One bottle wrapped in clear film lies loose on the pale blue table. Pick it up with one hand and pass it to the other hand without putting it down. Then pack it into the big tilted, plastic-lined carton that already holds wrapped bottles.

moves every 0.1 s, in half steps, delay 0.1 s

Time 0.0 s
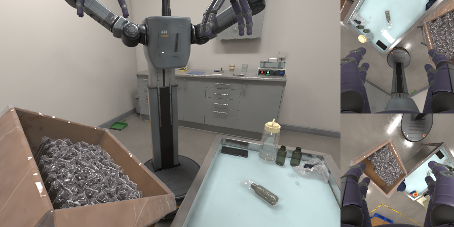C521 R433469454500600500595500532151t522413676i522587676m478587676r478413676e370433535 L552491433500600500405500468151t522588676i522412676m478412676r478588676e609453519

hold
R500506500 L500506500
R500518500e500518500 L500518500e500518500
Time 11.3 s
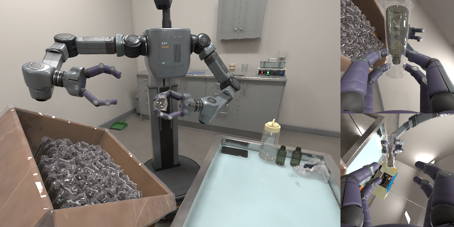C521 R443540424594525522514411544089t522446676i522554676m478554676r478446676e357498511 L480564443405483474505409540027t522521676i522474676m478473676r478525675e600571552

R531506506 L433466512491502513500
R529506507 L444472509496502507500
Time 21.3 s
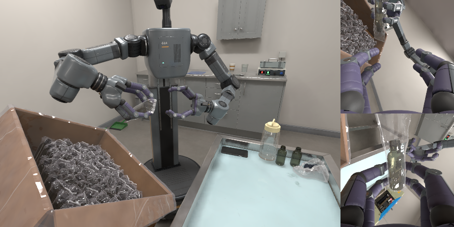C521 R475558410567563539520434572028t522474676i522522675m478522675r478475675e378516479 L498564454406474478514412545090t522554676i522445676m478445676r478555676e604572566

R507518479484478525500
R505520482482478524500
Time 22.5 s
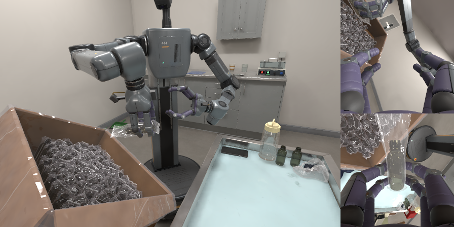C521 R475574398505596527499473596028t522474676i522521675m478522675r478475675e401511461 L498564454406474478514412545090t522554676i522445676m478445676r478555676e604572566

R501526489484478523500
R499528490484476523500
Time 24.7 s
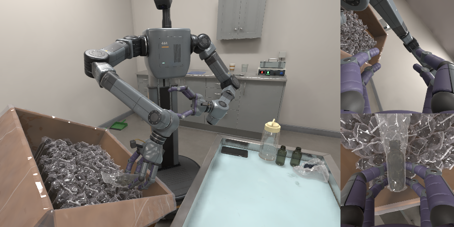C521 R461624386450583473451499587028t522474676i522521675m478522675r478476675e416519456 L498564454406474478514412545090t522554676i522445676m478445676r478555676e604572566

hold
hold
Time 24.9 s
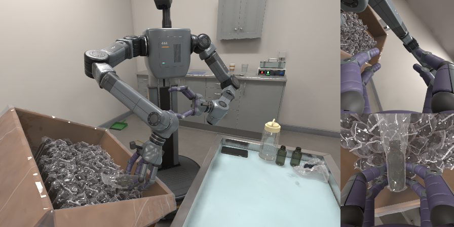C521 R461625386450583473451499587028t522475676i522521675m478522675r478476675e416520456 L498564454406474478514412545090t522554676i522445676m478445676r478555676e604572566

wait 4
Rt500508497i500489496m500489496r500512496
Rt500496500i500503500m500503500r500499500
Rt500482500i500520501m500520501r500482501
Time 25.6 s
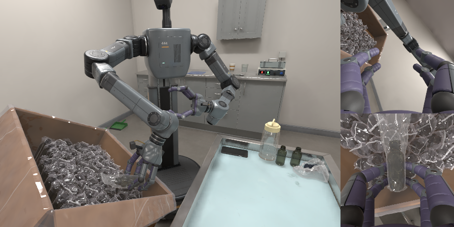C521 R461625386451583473451499587028t522474676i522522675m478522675r478476675e416520456 L498564454406474478514412545090t522554676i522445676m478445676r478555676e604572566

Rt500478500i500527501m500526501r500476501
Rt500480500i500525500m500525500r500477500
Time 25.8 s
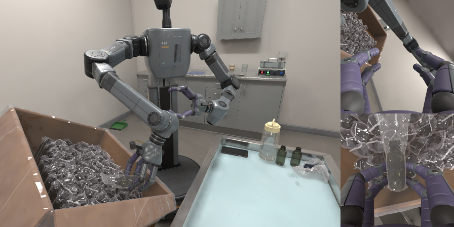C521 R461625386451583473451499587040t522468676i522527675m478528676r478471676e416520456 L498564454406474478514412545090t522554676i522445676m478445676r478555676e604572566

Rt500491500i500513500m500513500r500487500
Rr500496500
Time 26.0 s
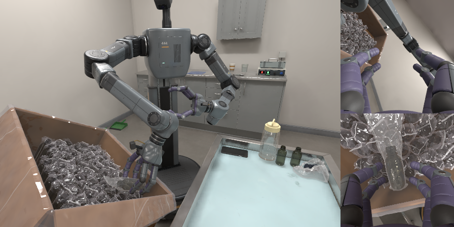C521 R461624386450583473451499587073t522453676i522545676m478545676r478454676e416520456 L498564454406474478514412545090t522554676i522445676m478445676r478555676e604572566

hold
hold
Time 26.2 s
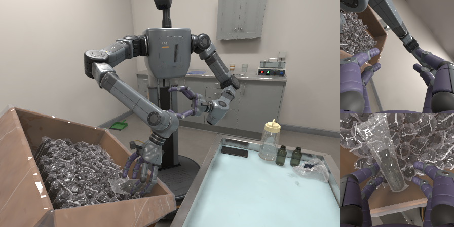C521 R461624386450583473451499587081t522450676i522550676m478550676r478450676e416520456 L498564454406474478514412545090t522554676i522445676m478445676r478555676e604572566

R500498500
hold
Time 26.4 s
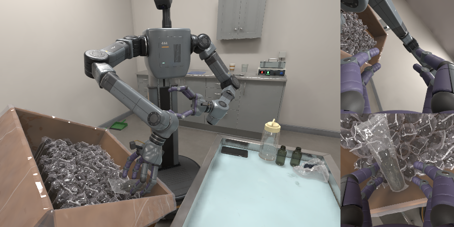C521 R461624386450583473451499587081t522450676i522550676m478550676r478450676e416520456 L498564454406474478514412545090t522554676i522445676m478445676r478555676e604572566

hold
hold
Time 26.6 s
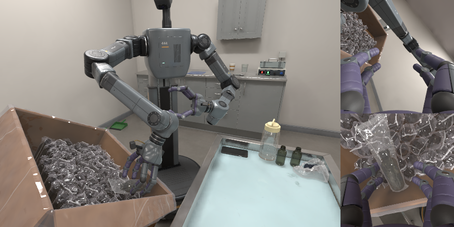C521 R461624386451583473451499587081t522450676i522550676m478550676r478450676e416520456 L498564454406474478514412545090t522554676i522445676m478445676r478555676e604572566

R502498501
hold
hold
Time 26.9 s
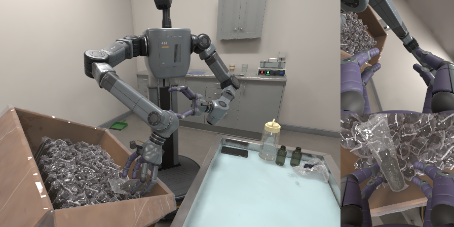C521 R461624386451583473451499587081t522450676i522550676m478550676r478450676e416520456 L498564454406474478514412545090t522554676i522445676m478445676r478555676e604572566

R502492501
R507478502
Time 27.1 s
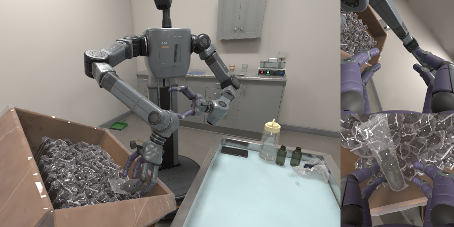C521 R461624386450583473451499587081t522450676i522550676m478550676r478450676e416520456 L498564454406474478514412545090t522554676i522445676m478445676r478555676e604572566

R512462505
R515450510
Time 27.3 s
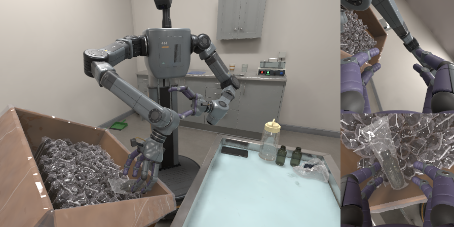C521 R462621386451583473451499587081t522450676i522550676m478550676r478450676e416519456 L498564454406474478514412545090t522554676i522445676m478445676r478555676e604572566

R518436514
R517424518
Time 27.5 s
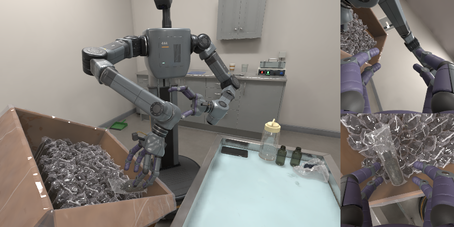C521 R464615387451583473451499587081t522450676i522550676m478550676r478450676e415517456 L498564454406474478514412545090t522554676i522445676m478445676r478555676e604572566

R515416523
R510412528
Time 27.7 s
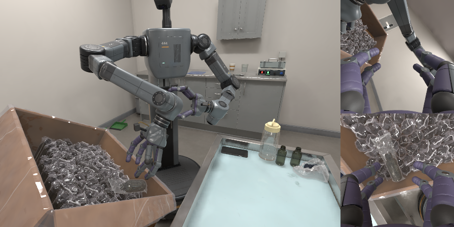C521 R466606390451583473451500587081t522450676i522550676m478550676r478450676e413513456 L498564454406474478514412545090t522554676i522445676m478445676r478555676e604572566

R509414531
R504418530
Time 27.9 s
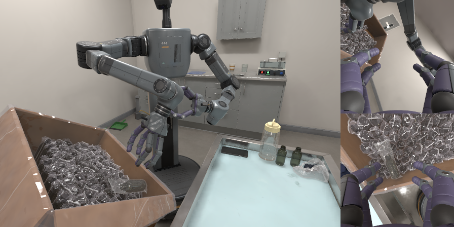C521 R467596393451583472451500587081t522450676i522550676m478550676r478450676e410510457 L498564454406474478514412545090t522554676i522445676m478445676r478555676e604572566

R502426529
R501434527
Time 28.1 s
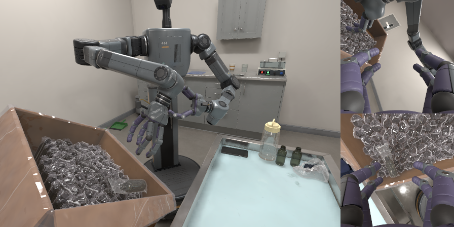C521 R467587396451583472451500587081t522450676i522550676m478550676r478450676e407506458 L498564454406474478514412545090t522554676i522445676m478445676r478555676e604572566

R504440522
R505448517e498474501
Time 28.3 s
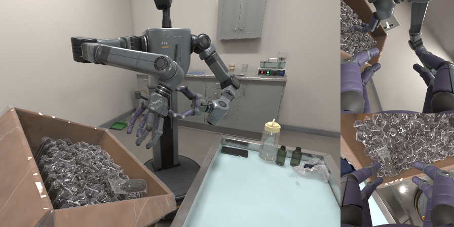C521 R467580399451583472451500587081t522450676i522550676m478550676r478450676e405504459 L498564454406474478514412545090t522554676i522445676m478445676r478555676e604572566

R506462515e500480500
R502480508
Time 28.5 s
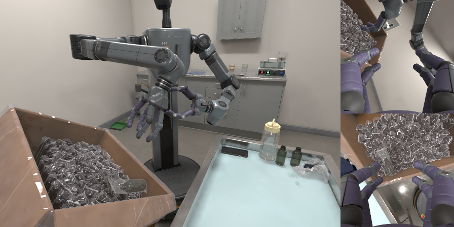C521 R468575401451583473451500587081t522450676i522550676m478550676r478450676e404501459 L498564454406474478514412545090t522554676i522445676m478445676r478555676e604572566

hold
hold
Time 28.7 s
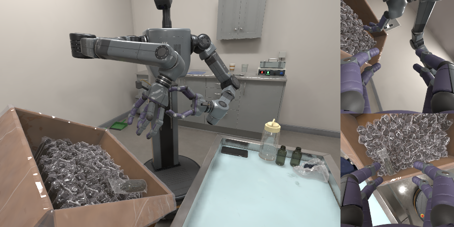C521 R468574401451583473451499587081t522450676i522550676m478550676r478450676e404500459 L498564454406474478514412545090t522554676i522445676m478445676r478555676e604572566

hold
hold
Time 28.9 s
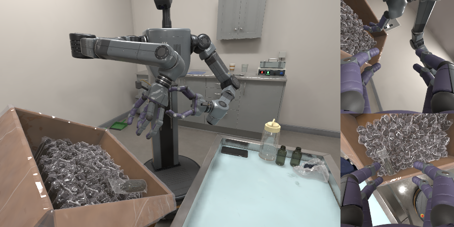C521 R468574401451583473451499587081t522450676i522550676m478550676r478450676e404500459 L498564454406474478514412545090t522554676i522445676m478445676r478555676e604572566

hold
hold
